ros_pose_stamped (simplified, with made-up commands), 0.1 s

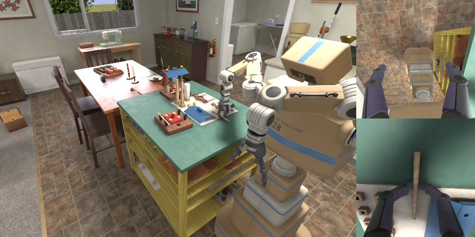R -13 -513 19, -2 0 -100, 100 1 -2, 5, tips 0 -11 145, 0 11 146. L 408 42 216, 0 0 -100, 0 -100 0, 126, tips 0 75 146, 0 -74 147. Base. Camera 892 342 768, -44 -72 -53, -85 53 -2
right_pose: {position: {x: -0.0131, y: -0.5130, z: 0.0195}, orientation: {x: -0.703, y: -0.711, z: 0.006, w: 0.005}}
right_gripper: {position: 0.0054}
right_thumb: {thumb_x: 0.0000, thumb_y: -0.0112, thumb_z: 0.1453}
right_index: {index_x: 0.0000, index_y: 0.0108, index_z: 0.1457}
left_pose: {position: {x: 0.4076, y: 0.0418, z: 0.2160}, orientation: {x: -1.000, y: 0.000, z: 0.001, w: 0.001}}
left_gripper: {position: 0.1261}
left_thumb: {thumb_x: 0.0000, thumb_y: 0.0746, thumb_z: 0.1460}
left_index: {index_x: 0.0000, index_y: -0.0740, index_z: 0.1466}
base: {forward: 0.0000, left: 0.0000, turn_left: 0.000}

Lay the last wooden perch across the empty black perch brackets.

right_pose: {position: {x: -0.0100, y: -0.5150, z: 0.0334}, orientation: {x: -0.703, y: -0.711, z: 0.006, w: 0.006}}
right_gripper: {position: 0.0000}
right_thumb: {thumb_x: 0.0000, thumb_y: 0.0000, thumb_z: 0.1396}
right_index: {index_x: 0.0000, index_y: -0.0060, index_z: 0.1373}
left_pose: {position: {x: 0.4074, y: 0.0418, z: 0.2161}, orientation: {x: -1.000, y: 0.000, z: 0.000, w: 0.001}}
